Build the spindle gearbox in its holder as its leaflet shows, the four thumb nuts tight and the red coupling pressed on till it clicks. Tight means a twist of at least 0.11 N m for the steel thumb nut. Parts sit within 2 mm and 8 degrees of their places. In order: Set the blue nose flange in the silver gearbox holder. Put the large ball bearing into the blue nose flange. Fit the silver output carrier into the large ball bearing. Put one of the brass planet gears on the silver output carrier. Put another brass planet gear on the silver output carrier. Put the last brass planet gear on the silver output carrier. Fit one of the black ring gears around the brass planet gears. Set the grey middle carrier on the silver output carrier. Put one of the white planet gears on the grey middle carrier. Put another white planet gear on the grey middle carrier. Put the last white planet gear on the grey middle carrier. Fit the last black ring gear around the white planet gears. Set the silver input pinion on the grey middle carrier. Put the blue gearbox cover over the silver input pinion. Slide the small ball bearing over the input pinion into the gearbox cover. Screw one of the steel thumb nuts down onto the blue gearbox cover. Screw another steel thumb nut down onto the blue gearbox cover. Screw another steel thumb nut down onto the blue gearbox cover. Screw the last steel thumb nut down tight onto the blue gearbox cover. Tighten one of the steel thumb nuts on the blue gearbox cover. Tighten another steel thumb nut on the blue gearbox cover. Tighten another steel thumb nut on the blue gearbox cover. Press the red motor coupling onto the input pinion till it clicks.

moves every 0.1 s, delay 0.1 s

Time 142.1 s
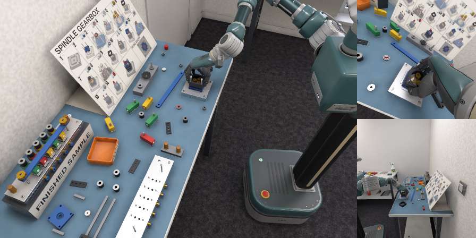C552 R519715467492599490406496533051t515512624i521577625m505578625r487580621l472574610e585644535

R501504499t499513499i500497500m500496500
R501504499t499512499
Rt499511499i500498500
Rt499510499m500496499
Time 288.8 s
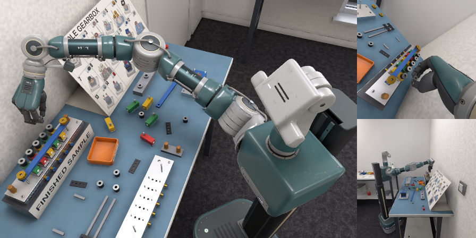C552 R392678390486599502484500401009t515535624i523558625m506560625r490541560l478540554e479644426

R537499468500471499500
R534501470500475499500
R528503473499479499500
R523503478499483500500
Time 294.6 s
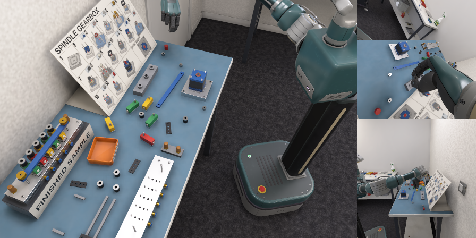C552 R494680510486599496525500403009t514535624i523557626m506560625r490541559l479540554e570645550

R517510463501472499500t501504499i500498499
R519512458501468499500
R520513455500466499500
R520513454500466499500
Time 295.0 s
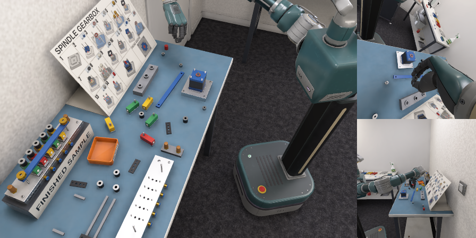C552 R500684496489599493557500418009t514535624i524557625m506560625r490541559l479540554e564645544

R520512456501467499500e479498470
R519512458501468500500
R517511463501472500500t502504499i500497499
R515513467501476499500
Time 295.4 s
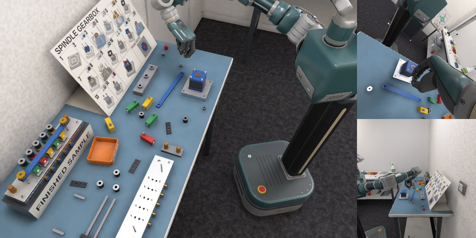C552 R507689479494599490588500452009t515535624i524557625m506560625r490541559l479540554e556645533

R512514474501481499500t501505499m500498499
R510516480500485500500t501504499i499498499
R506514489500491500500
R504511495500496500500
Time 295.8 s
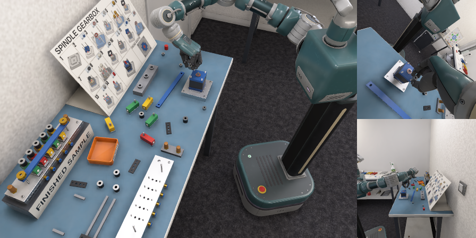C552 R512695467498599490598500479008t515535624i524557625m506560625r490541559l479540554e551646524

R502506498
R502502498
hold
R501500499
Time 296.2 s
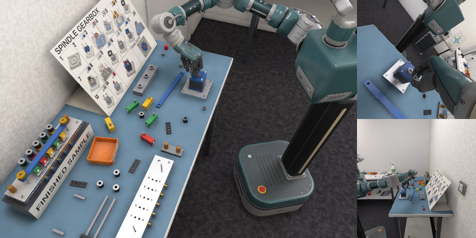C552 R513698466498599490598500483008t515535624i524557625m506560625r490541559l479540554e550648523

hold
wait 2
R502501496500500501500
R502503493499500501500
R502504493
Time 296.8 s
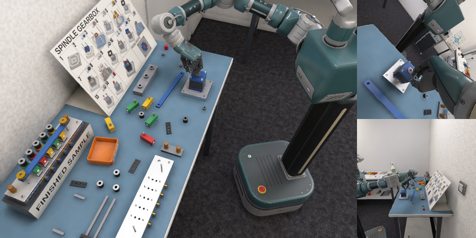C552 R513698466498599490598500483008t515535624i524557625m506560625r490541559l479540554e550648523

R501503496
hold
R501500499
R502500499
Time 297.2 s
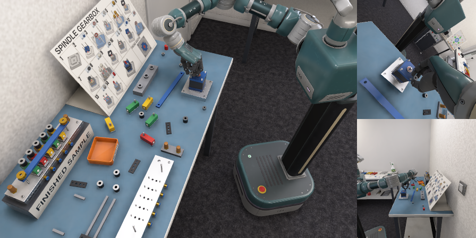C552 R513700464498599489598500483008t515535624i524557625m506560625r490541559l479540554e550648523

hold
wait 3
R501501500
R501503500
R502505500
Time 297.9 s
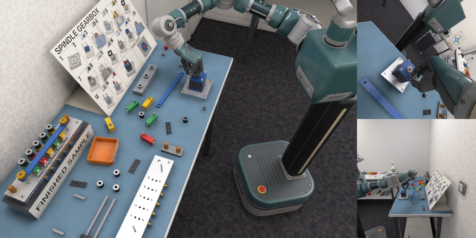C552 R513700464498599489598500483008t515535624i524557625m506560625r490541559l479540554e550648523

R502505499
R501506499
R500505499t500503499m500499500
R501503499
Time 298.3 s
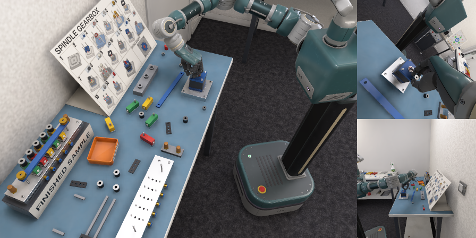C552 R513702464498599489598500483008t516535624i524557625m506560625r490541559l479540554e549649523

hold
hold
hold
hold
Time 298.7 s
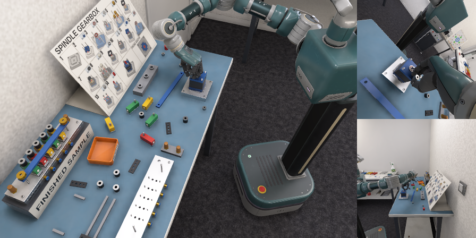C552 R513703464498599489598500483008t516535624i524557625m506560625r490541559l479540554e549650523

hold
hold
R501497499
R501496499
R501496499
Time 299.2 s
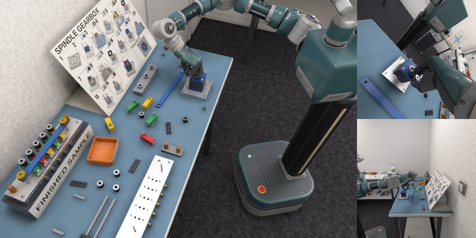C552 R513703464498599489598500483008t516535624i524557625m506560625r490541559l479540554e549650523

hold
hold
hold
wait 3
R501493499
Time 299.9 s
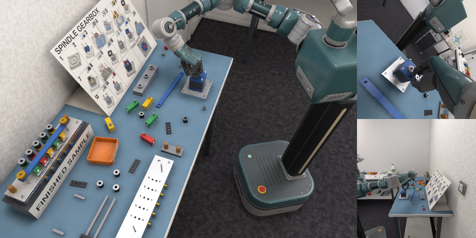C552 R513702464498599489598500483008t516535624i524557625m506560625r490541559l479540554e549649523

R502486500500499501500
R503481504500495500500
R506483509500490499500
R508491515499483499500e502495501
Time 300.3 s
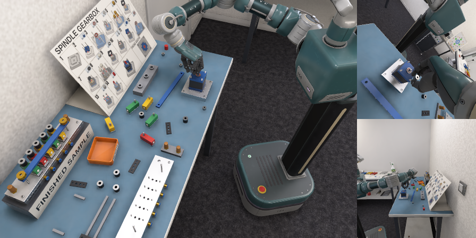C552 R513697466498599489599500487008t516535624i524557625m506560625r490541559l479540554e550648523

R511499521499477499500e503493503
R513506527500472498500e505487502
R515510530500468497500t499504499i500499500m500498499e506486503
R515512531500466497500t499505499i500498500e507485503
